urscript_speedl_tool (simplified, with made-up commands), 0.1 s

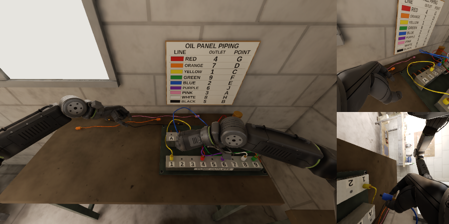R 47 416 276, -32 76 57, -91 -7 -42, 5, tips 12 27 104, 13 51 106, 6 38 54, -8 36 48, -18 35 44. L -176 391 369, 63 75 -21, -21 -10 -97, 17, tips 13 -19 104, 12 -60 105, 5 -37 62, -8 -34 55, -18 -33 50. Base. Head 0 42. Camera 569, 0 67 74, 100 0 0

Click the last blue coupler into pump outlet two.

right: speedl(in_tool([0.119, -0.025, 0.058, -0.07, -0.32, -0.21]), a=5)
right: rq_move(255)
right: set_thumb([0.000, 0.000, 0.000])
right: set_index([0.000, 0.000, 0.000])
right: set_middle([0.000, 0.000, 0.000])
right: set_ring([0.000, 0.001, 0.010])
right: set_little([0.009, -0.002, 0.012])
left: speedl(in_tool([0.000, 0.000, 0.000, 0.00, 0.00, 0.00]), a=5)
left: rq_move(201)
left: set_thumb([0.000, 0.000, 0.000])
left: set_index([0.000, 0.000, 0.000])
left: set_middle([0.000, 0.000, 0.000])
left: set_ring([0.000, 0.000, 0.000])
left: set_little([0.000, 0.000, 0.000])
set_base([0.000, 0.000, 0.00])
set_head([0.00, 0.00])
